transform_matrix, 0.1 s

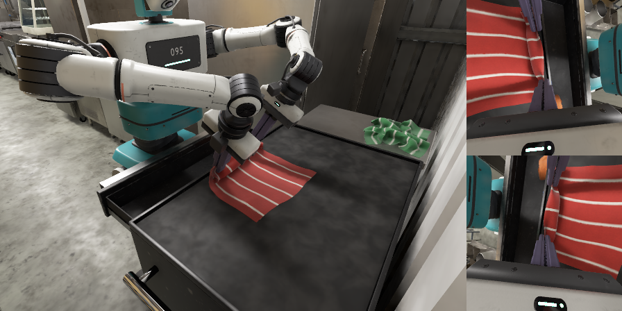R 408 -121 1004, -44 21 -87, 89 0 -45, 3. L 409 28 1006, -44 -21 -87, -89 0 45, 2. Base. Camera 780 -538 1382, -52 67 -53, 79 61 0
right matrix: 0.096 0.894 -0.439 0.408 0.978 -0.002 0.209 -0.121 0.186 -0.449 -0.874 1.004; gripper: 0.003
left matrix: 0.094 -0.895 -0.437 0.409 -0.978 0.000 -0.209 0.028 0.187 0.447 -0.875 1.006; gripper: 0.002
base: 0.000 0.000 0.000

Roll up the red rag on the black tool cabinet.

right matrix: 0.119 0.827 -0.549 0.421 0.978 -0.002 0.209 -0.121 0.172 -0.562 -0.809 1.000; gripper: 0.006
left matrix: 0.117 -0.829 -0.547 0.422 -0.978 0.000 -0.209 0.028 0.173 0.560 -0.810 1.002; gripper: 0.006
